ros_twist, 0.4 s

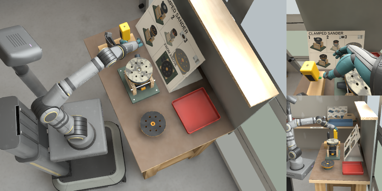R 363 316 258, 1 69 -72, 99 -8 -7, 62, tips 13 3 105, 18 78 106, 3 77 105. Base. Camera 290 -395 1586, 6 32 -95, 99 -16 1

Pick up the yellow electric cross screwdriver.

twist: {linear: {x: 0.000, y: 0.075, z: -0.067}, angular: {x: 0.18, y: -0.10, z: 0.59}}
gripper: {position: 0.064}
thumb: {thumb_x: 0.000, thumb_y: 0.000, thumb_z: 0.000}
index: {index_x: 0.000, index_y: 0.000, index_z: 0.000}
middle: {middle_x: 0.000, middle_y: 0.000, middle_z: 0.000}
cmd_vel: {linear: {x: 0.000, y: 0.000}, angular: {z: 0.000}}
